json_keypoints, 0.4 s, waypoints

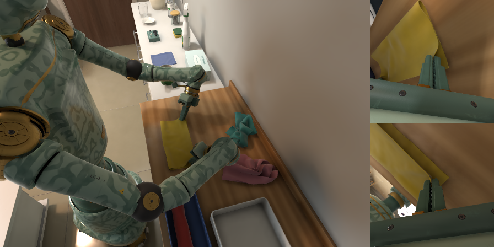R 477 -138 28, -41 40 -82, 58 -59 -57, 2. L 480 96 29, -41 -39 -82, 58 58 -57, 2. Base. Camera 371 -551 767, 12 63 -77, 98 -20 -1
{"right": {"points": [526.3, -185.7, 126.4, 470.9, -131.8, 34.0, 483.6, -144.6, 21.5]}, "left": {"points": [528.7, 143.0, 127.3, 486.2, 102.2, 22.2, 473.3, 89.3, 34.8]}, "base": [0.0, 0.0, 0.000]}

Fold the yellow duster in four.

{"right": {"points": [530.3, -185.8, 124.9, 475.0, -131.6, 32.5, 488.2, -145.1, 19.5]}, "left": {"points": [532.5, 142.4, 125.7, 490.1, 101.5, 20.6, 477.8, 89.1, 32.5]}, "base": [0.0, 0.5, 0.000]}
